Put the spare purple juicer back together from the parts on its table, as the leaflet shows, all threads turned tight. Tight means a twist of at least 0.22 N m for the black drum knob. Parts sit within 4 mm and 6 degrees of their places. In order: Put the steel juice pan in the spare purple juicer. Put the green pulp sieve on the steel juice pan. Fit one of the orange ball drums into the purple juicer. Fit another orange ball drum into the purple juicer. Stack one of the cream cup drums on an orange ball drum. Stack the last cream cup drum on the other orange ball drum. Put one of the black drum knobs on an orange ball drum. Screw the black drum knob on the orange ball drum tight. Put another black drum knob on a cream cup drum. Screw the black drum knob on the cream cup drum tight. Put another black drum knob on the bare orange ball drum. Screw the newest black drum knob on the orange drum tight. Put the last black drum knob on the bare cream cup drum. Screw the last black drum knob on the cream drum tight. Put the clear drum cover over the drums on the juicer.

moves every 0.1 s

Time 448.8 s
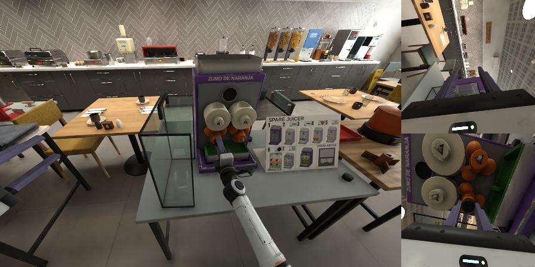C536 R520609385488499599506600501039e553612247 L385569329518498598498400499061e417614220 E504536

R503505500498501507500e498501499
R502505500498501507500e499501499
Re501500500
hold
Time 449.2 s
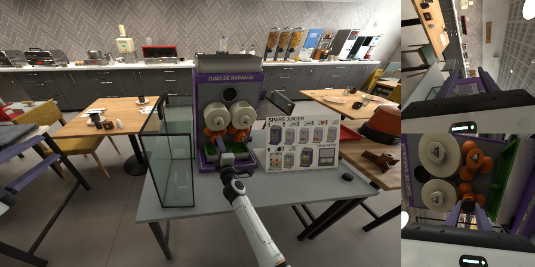C536 R520609385488499599499600501039e552612247 L385569329518498598498400499061e417614220 E504536

R503505500499501501500
hold
hold
R500501500500500500500
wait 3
R500500500
hold
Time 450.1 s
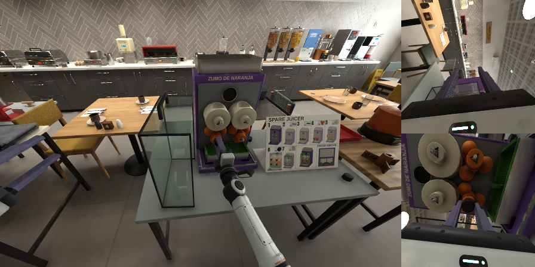C536 R520609385488499599499600500039e552612247 L385569329518498598498400499061e417614220 E504536

hold
hold
R500500500500500500513
hold
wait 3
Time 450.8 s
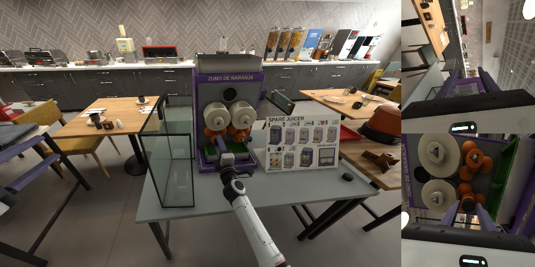C536 R520609385488499599499600500052e552612247 L385569329518498598498400499061e417614220 E504536

R501502500501501486500e502500501
R502504500503501465500
R502503500505500452500
R501501500506500449500
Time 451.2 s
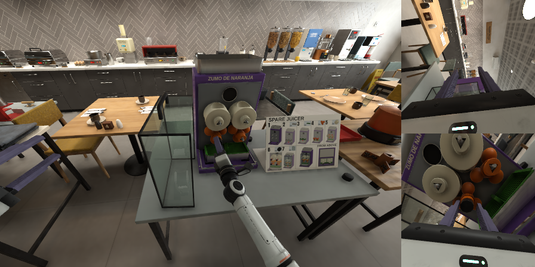C536 R521610385489500599551586506052e558611249 L385569329518498598498400499061e417614220 E504536

R500500500506500448500
R500500500505500448500
R500500500505500448500e525491514
R500500500505499448500
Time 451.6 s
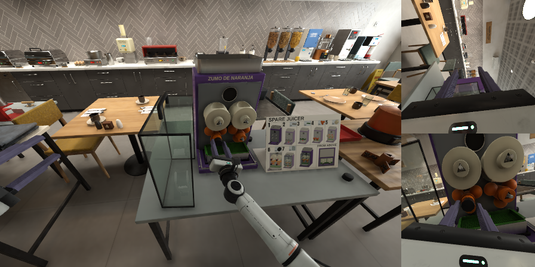C536 R521610385489500599597523510052e568609254 L385569329518498598498400499061e417614220 E504536

R500500501505499448500
R500500501506500448500
R500500500506500448500e516488513
R500500500505500449500
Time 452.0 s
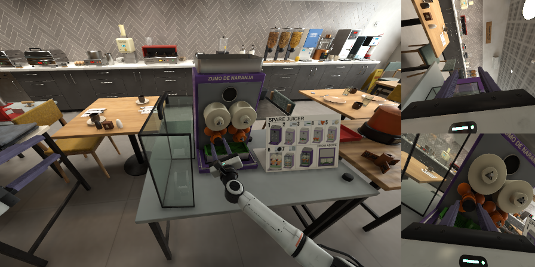C536 R521610385489500599584447509052e576604260 L385569329518498598498400499061e417614220 E504536

R500500500505500449500
R499500500505499448500e513487513
R499500500504499461500
R501500500502500483500
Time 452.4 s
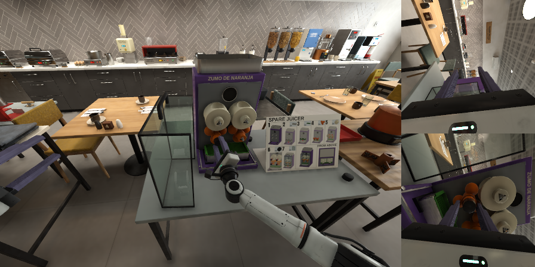C536 R521610385489500599536407504052e580599265 L385569329518499598498400499061e417614220 E504536

hold
R500500500
R499500500500500500478
hold
R500500500
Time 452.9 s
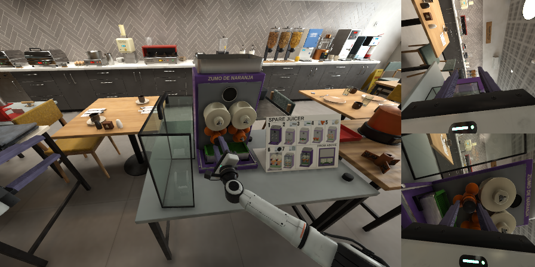C536 R521610385489500599535406504052e580599265 L385569329518498598498400499061e417614220 E504536

hold
hold
hold
hold
R499504500498499505500
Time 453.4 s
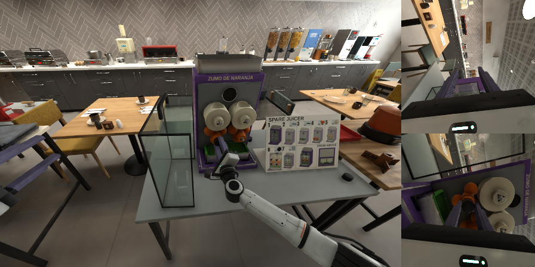C536 R521609385489499599535406503039e581599265 L385569329518498598498400499061e417614220 E504536

R499504500498499513500
R499504500497500517500
R499504500497500518500e497503497
R499504500497500518500
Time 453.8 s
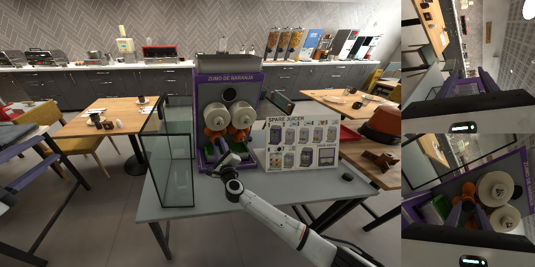C536 R521609385489499599552415505039e579600264 L385569329518498598498400499061e417614220 E504536

R499504500497500519500
R499504500497499519500
R499504500497499518500
R499504500497500518500
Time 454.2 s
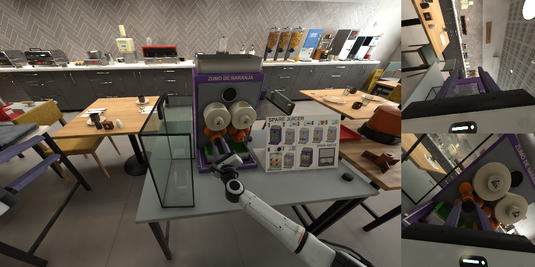C536 R521609385489499599575435508039e577602262 L385569329518498598498400499061e417614220 E504536

R499504500497500519500
R499504500497500519500
R499504500497500518500e497503497
R500504500497500518500
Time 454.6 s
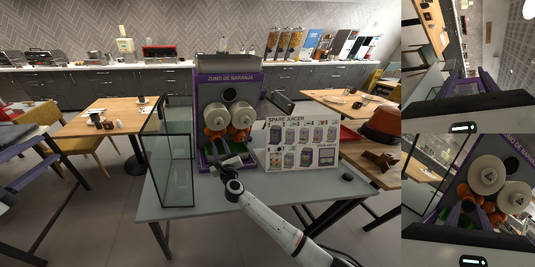C536 R521609385489499599589455509039e575604260 L385569329518498598498400499061e417614220 E504536

R500503500497499519500
R500503500497499516500
R500503500498500511500
R499503500499500508500
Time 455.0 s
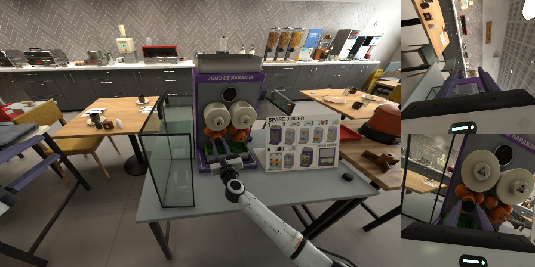C536 R521610385489500599597476511039e574605258 L385569329518498598498400499061e417614220 E504536

R500500500500500497500
hold
hold
hold
hold
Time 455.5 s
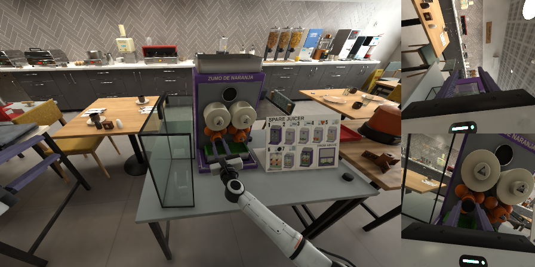C536 R521610385489500599596476511039e574605258 L385569329518498598498400499061e417614220 E504536

R500499500500500502500
R500499500500500505500
R500499500499500507500
R500499500499500508500
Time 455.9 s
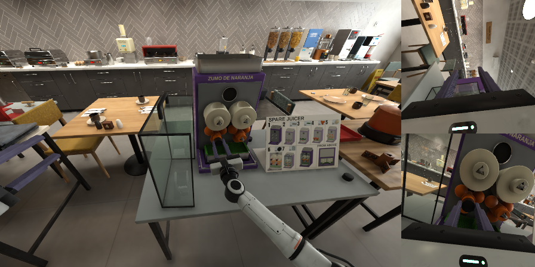C536 R521610385489500599598482511039e573606258 L385569329518498598498400499061e417614220 E504536

R500500500500500499500
hold
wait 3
R500500500500500499518
hold
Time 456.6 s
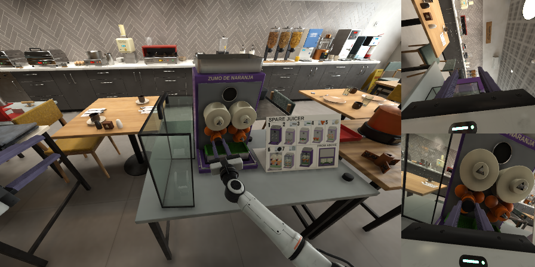C536 R521610385489500599598481511039e573606258 L385569329518498598498400499061e417614220 E504536

hold
hold
hold
hold
R502500485 L516495503499505497505
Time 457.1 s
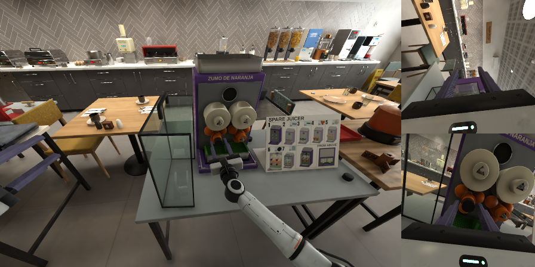C536 R521610385489500599597480511057e573606258 L385569329518498598498400499061e417614220 E504536

R508502471500501501500 L533489506497510494500
R524510468497505506500 L546481508497513494500
R539516472495510512500e516509470 L553476509497515496500
R548521474493513515500e514507470 L555472507497515498500
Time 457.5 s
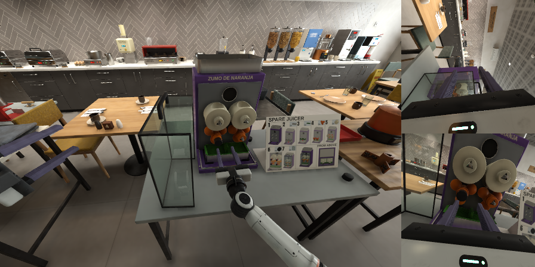C536 R531613372496504600599489504057e580610246 L404561333535501594490401504066e411612225 E504536

R552523475493514516500e512506469 L555471503498515501500
R552523473493514516500e510505469 L554470500500515504500
R551523471493515515500e509504469 L553470498501514505500
R549521468494515515500e508502469 L553469495502514507500
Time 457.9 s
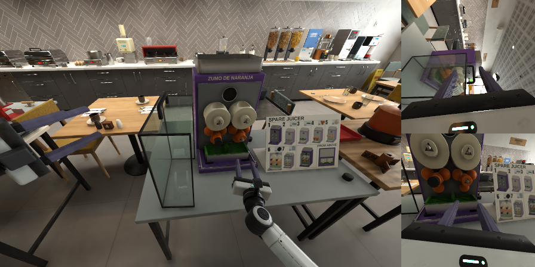C536 R553624360515517597598513483057e585612232 L428548333555504584496400507066e401607235 E504536

R548520466494516514500e507501468 L553470493503514509500
R546519463494516514500e506500468 L553472490503514510500
R545518460495516513500e506499467 L553474488503514511500
R543516457495517513500e505497467 L554477485504514513500
